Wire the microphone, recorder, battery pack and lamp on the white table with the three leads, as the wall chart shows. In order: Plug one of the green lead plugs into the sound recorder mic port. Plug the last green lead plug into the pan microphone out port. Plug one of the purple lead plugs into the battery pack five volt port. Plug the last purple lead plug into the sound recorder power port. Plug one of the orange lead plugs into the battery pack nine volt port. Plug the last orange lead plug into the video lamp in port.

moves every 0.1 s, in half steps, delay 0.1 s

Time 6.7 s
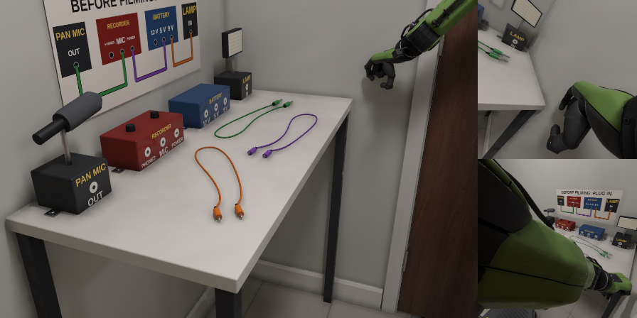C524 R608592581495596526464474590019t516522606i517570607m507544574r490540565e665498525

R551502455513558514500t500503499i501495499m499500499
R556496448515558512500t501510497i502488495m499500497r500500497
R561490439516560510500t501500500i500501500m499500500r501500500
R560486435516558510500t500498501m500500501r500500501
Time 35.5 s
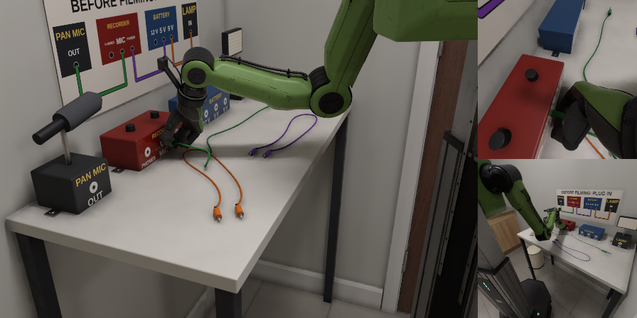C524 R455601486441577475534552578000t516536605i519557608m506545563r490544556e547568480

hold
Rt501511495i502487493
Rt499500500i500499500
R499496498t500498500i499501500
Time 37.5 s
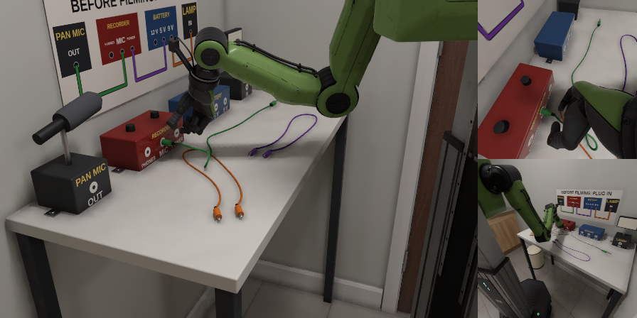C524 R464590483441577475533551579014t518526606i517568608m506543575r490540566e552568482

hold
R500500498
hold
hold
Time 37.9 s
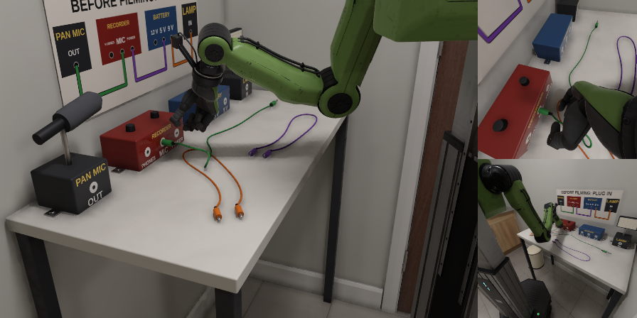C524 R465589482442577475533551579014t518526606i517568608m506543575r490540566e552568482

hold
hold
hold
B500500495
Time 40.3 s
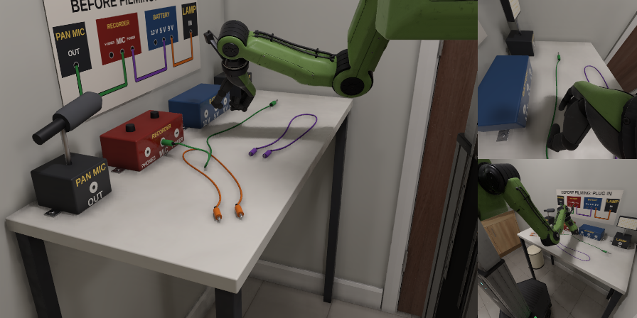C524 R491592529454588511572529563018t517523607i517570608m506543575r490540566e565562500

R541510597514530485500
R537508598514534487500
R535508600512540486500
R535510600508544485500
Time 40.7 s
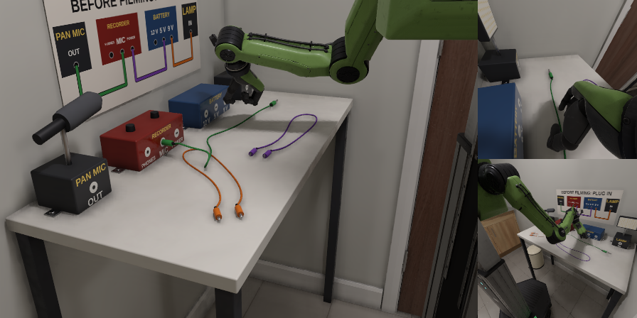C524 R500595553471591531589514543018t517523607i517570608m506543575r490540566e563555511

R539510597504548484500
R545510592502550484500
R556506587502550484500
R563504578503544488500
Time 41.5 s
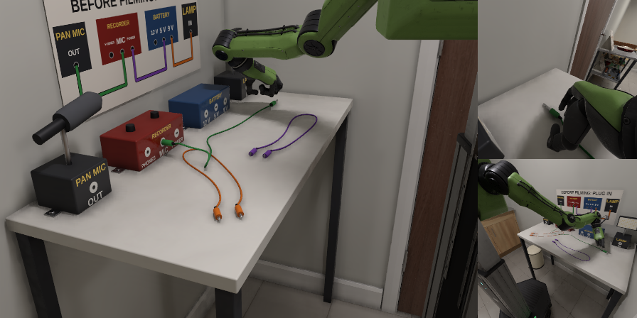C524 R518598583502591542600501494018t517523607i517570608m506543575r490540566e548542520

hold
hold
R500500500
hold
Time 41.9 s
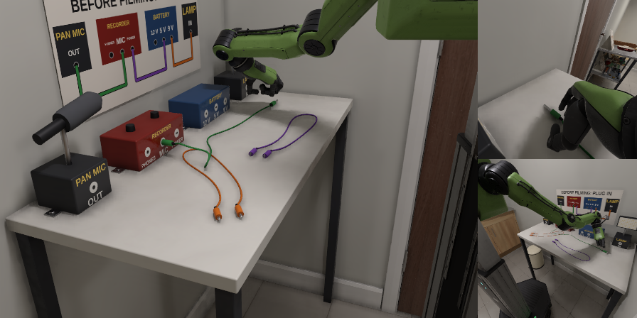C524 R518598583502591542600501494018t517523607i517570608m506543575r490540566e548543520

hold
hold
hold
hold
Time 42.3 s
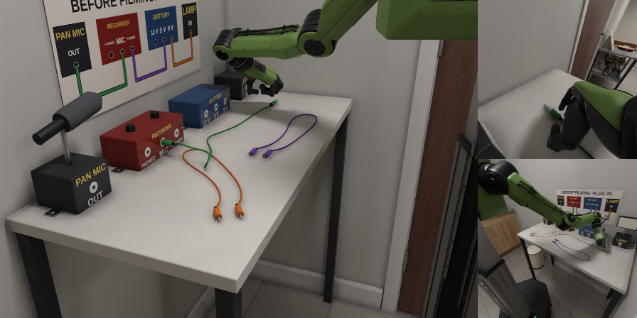C524 R518598583502591542600501494018t517523607i517570608m506543575r490540566e548543520

R500500500
hold
hold
R510508502502500499500t500502499i500498499
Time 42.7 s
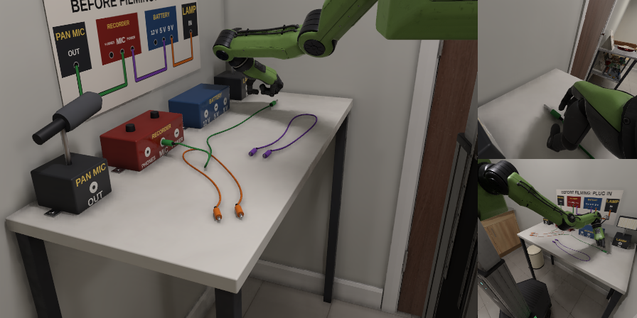C524 R518598583502591542600501494018t517523607i517570608m506543575r490540566e548543520

R518516502504500499500t501505498i501495498m500500498r500500498
R528526505507498498500t500502499i500498499m500500499r499500500
R530532504509498498500t501505499i501496499m500500498r500500498
R524530502504498499500t500499501i500501501m500500501r500500501
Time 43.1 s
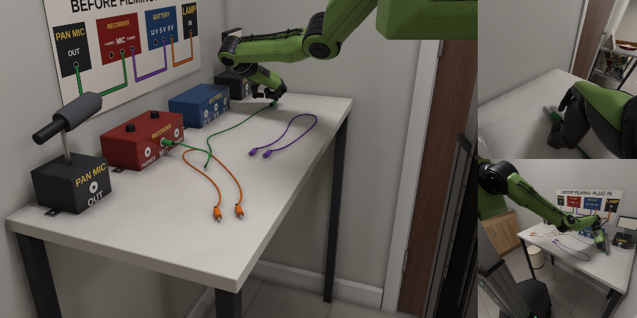C524 R524603584502589546600500495013t517527606i517567607m506543573r490540565e553545520

R512526501t500501500i500498500m500501500
R504522501496500501500t500498501i500502501m500500501
R500520500496500501500
R498514500496500501500i500502501m500500501
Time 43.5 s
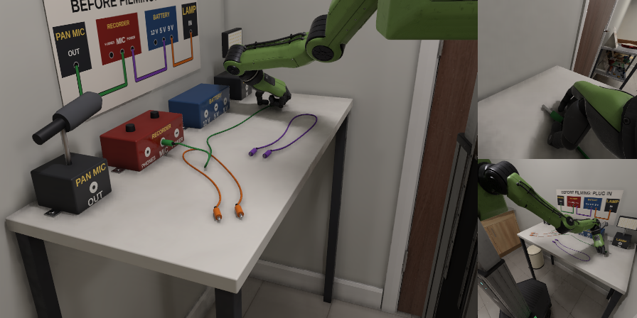C524 R525608584502589545600500495013t517527606i518567607m506543574r490540566e552545519

R500510500
hold
Rt499499501
Rt500504501i500496501
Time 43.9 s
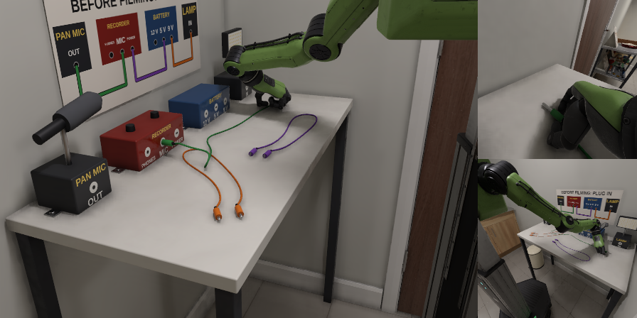C524 R525608584502590544600500495013t518527606i518567607m506544574r490540566e551545519

hold
hold
Rt499503500i500495500
Ri500495500
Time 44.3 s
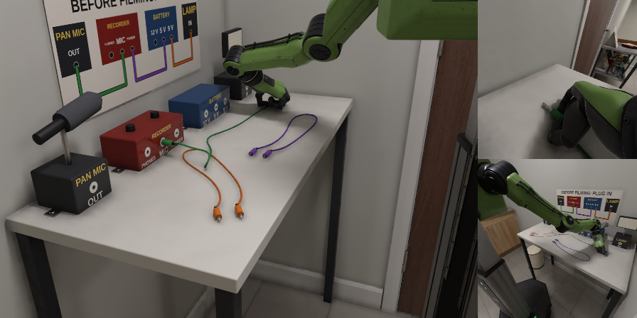C524 R525608584502590544600500495008t518530606i518563607m506544574r490540566e551545519

Rt499502500
Rt499502501i500496501
Rt499500500i500499500
Rt500503498i501497498m500500498r500500498
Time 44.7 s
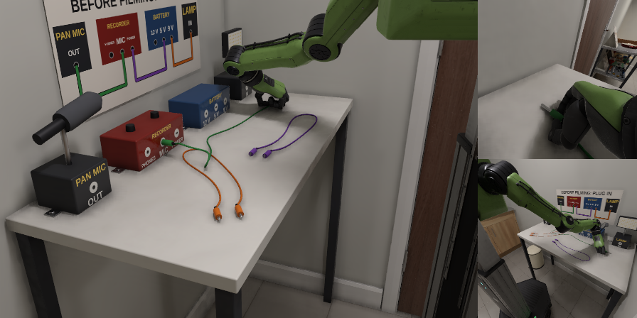C524 R525608584502590544600501495005t518532606i518560607m506544574r490540566e551545519

Rt500507496i501494496m500500497r500500497
Rt500508497i501493497m500500497
Rt500507498i501493498m500500497r500500497
Rm500500497r500500497
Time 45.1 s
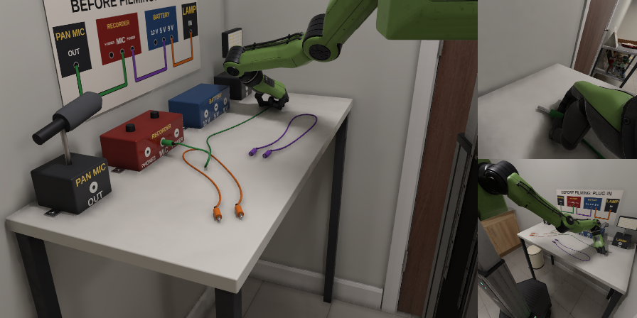C524 R525609585502590544600501495002t518534605i519558606m507544571r490540563e551545519

Rt500507498i501493498m500500497
Rm500500497r500500497
R502502499
R503498497500498498500t500507497i501492497m500500497r500501497
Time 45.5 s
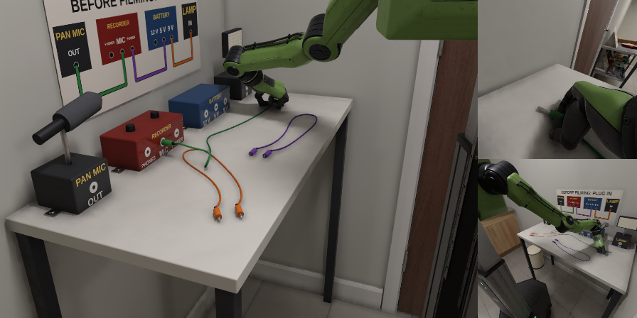C524 R525609584502590544600500495001t518534605i519558607m507544567r490540559e551545519

R503486497503498497500
R501468496507500498500m500500497r500501498
R497456489509498498500t501504498i501495497r500501498
R492456475507494498500t501502499i501497498m500501498r500501499
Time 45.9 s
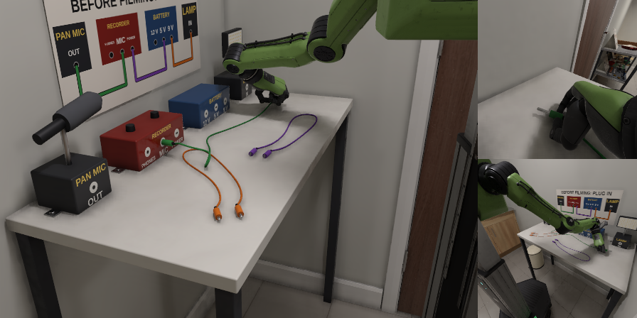C524 R525604584503588546600499496001t518534605i518558607m507544565r490542557e554546519

R486466457508486500500r500501499
R478478439509474506500t500503499i501495498
R475488419507466512500t500504498i501494497
R476490407504462516500t500505498i501493497
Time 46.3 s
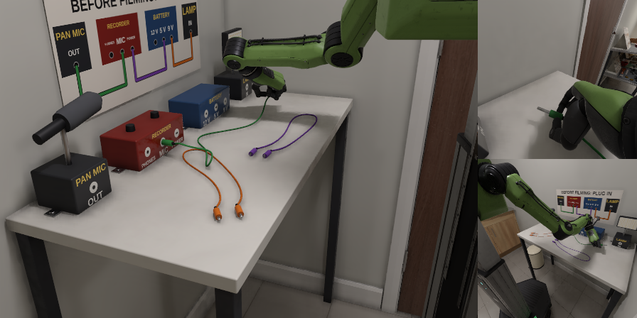C524 R521598574494585552599501510002t518534606i519559607m507545563r490543556e563549518

R478492401499464518500t501506497i501492496
R478492400497468520500t501507497
R476492399493472521500
R476492399490476522500t501509497i502491496
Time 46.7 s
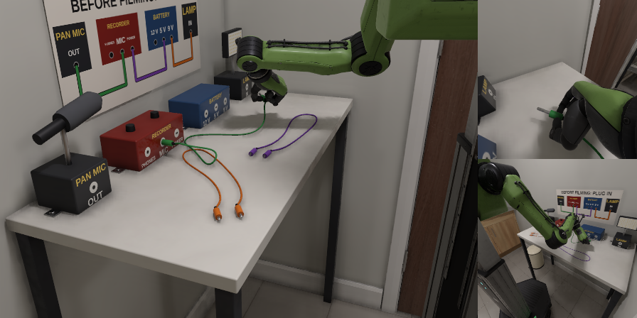C524 R516595553469583547593515535002t518534606i518558607m507545563r490543556e577554514

R478494414489482520500
R483496436490488514500
R489498462494494509500
R494500484t501506497i500493496
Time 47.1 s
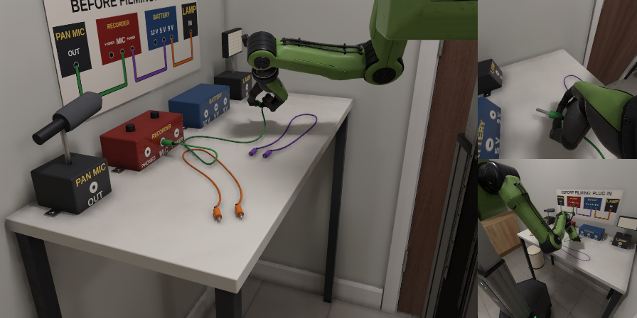C524 R512594536454581537585528544002t518534606i519558608m507545563r490543556e583557508

Rt501503499i500496498
hold
Rr500500501
Rt501504498
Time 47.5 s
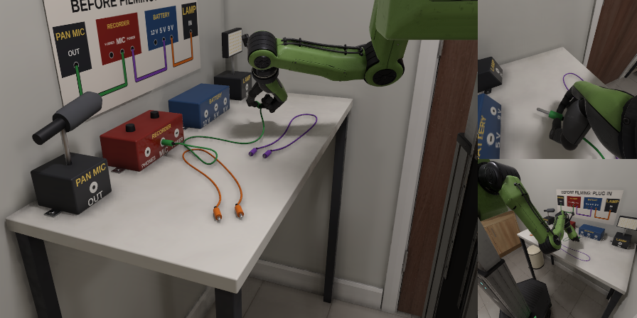C524 R511594535453581536585529544003t518533607i519558608m507545563r490543556e583558507

hold
B500500502
B499500510
B497500522
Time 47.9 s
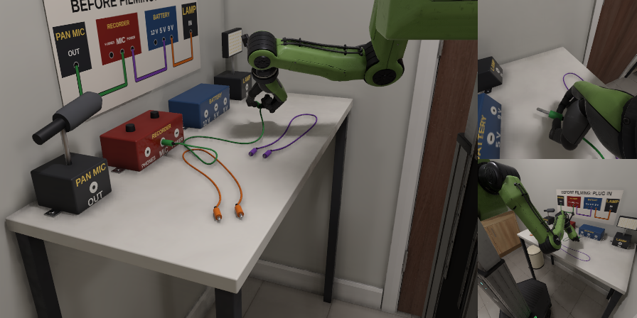C524 R511594535453581536585529544003t518533606i519558608m507545563r490543556e583558507

B495500535
R499498498 B494500546
B493500555
B491500563
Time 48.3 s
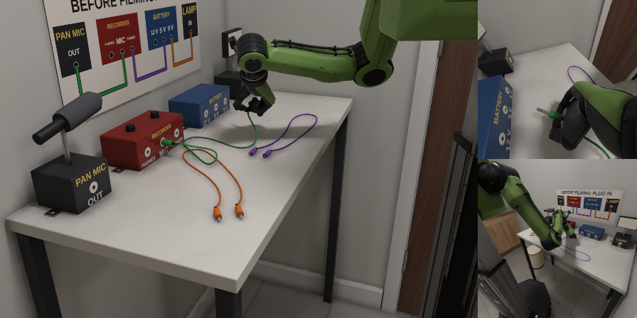C524 R500594526450581530579530553003t518534606i519558608m507545563r490543556e576558506

B490499570
R500500498 B490499575
B490499578
B489499579
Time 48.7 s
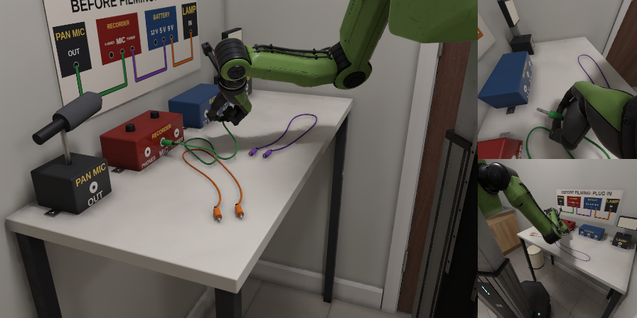C524 R481594502444581517564530571003t518534606i519558608m507545563r490543556e558558501

R498500500 B489499579
B490499577
B490499573
B491499567
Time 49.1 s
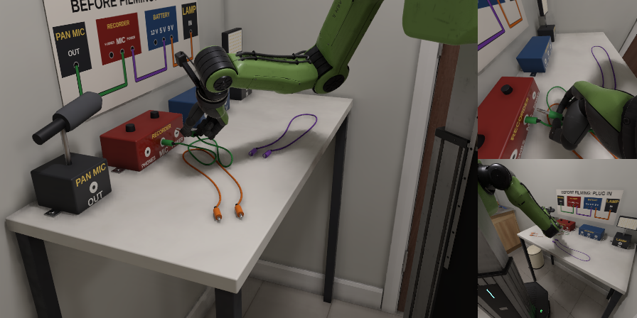C524 R468594476441581504547530583003t518534606i519558608m507545563r490543556e544558492

B492499560
B493500551
R502500500 B494500541
B496500530
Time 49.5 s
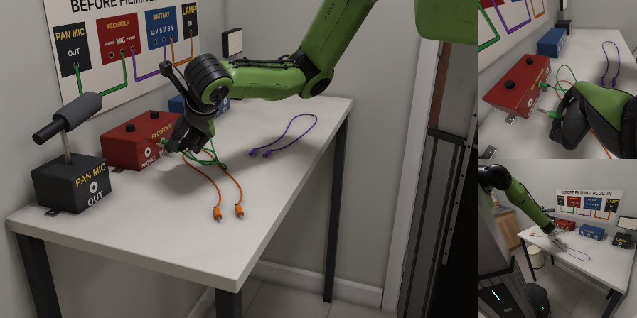C524 R463594457441581495533529590003t518534606i519558608m507545563r490543556e535558485

B498500518
hold
R500500500
hold
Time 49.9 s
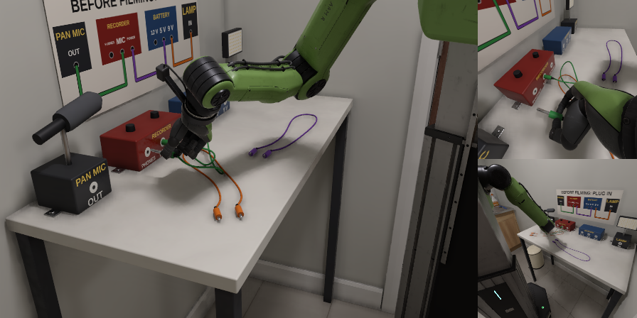C524 R463594453442581493530529591003t518534606i519558608m507545563r490543556e534558483

hold
hold
R499500496
R489504479494500500500
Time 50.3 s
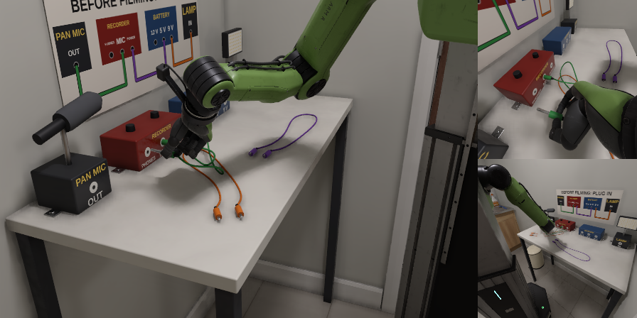C524 R463594453442581493530530591003t518534606i519558608m507545563r490543556e534558483

R475508459487500503500
R463510435481502503500
R453514418477502502500
R448516411475500502500
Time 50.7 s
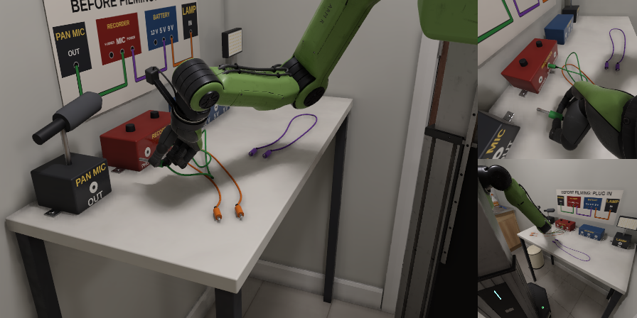C524 R455596440440578483531542586003t518534606i519558608m507545563r490543556e530562472

R452516413477498502500t502505498i501495497
R463512433483498502500t502506498i501494497
R476508455487500501500t502507497i501493496
R487504476t501506497i500494497r500500499
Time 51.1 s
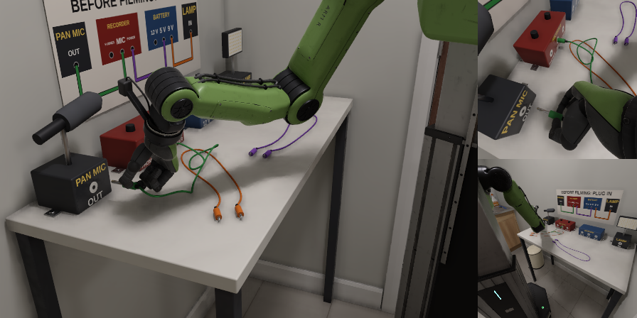C524 R448598426440575474530552580002t519534606i519558608m507545563r490543556e527564461

Rt501504498i501496498
Ri501496498
hold
Rr500500501
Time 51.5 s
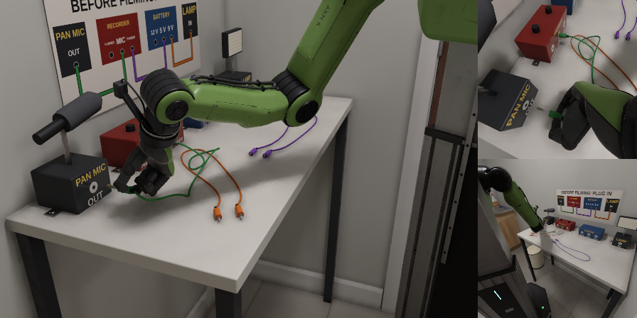C524 R447599424440575472530554579003t519533606i519558608m507545563r490543556e526564458

hold
hold
R489506503499498504500
R478512507499496506500
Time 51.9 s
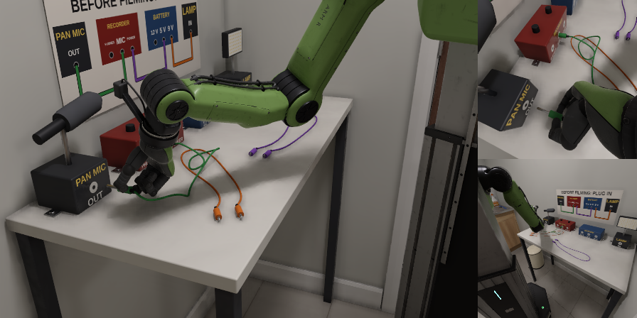C524 R446599425439574472529554579003t519533606i519558608m507545563r490543557e526564459

R475512510500496506500
R477508509
R482504508502500500500
R484500506
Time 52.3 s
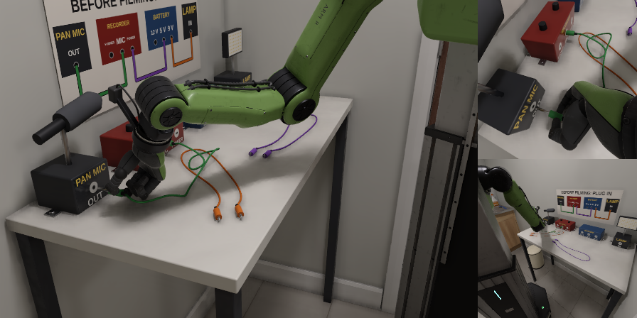C524 R441601426438573471526554580003t519533606i519558608m507545563r490543557e524563459

R486498505502500500500
R490500506502500499500
R493500504
R493498502
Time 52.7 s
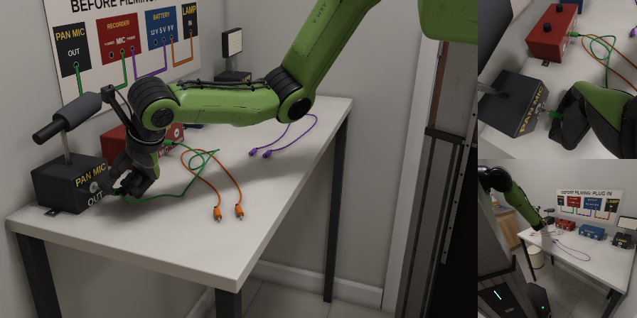C524 R439601427438573472527553581003t519533606i519558608m507545563r490543557e523563459

hold
R498500501
hold
hold
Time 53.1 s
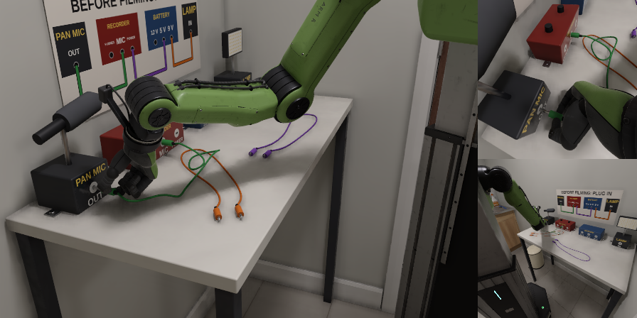C524 R438601428438573473527553581003t519533606i519558608m507545563r490543557e522562458

hold
hold
hold
R498498501t501507497i501493496m500500501
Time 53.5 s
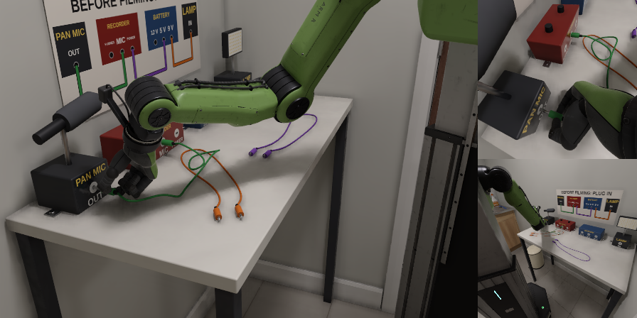C524 R438601428438573473527553581003t519533606i519558608m507545563r490543557e522562458

R496498501502498500500t501511495i502490494
R489498503502498499500
R486498505502500499500i502489494m500500499
R482498506t502512494i502488493r500500499
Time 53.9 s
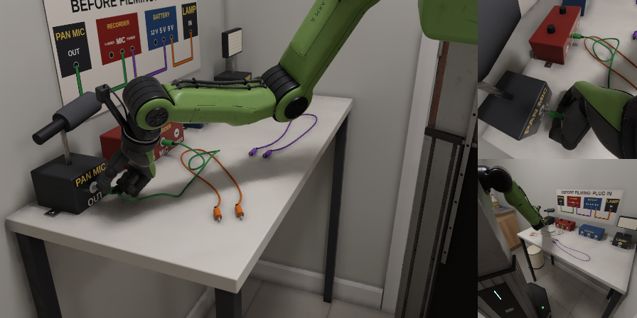C524 R437601428439574473526551582002t519534606i519558607m507545564r490543557e521562458

R480498507502500500500t502514493i502486491
R480498507502500499500t502516492i502484490
R475496508t503518490i501481486
R473498508502500500500t505520490i503479485
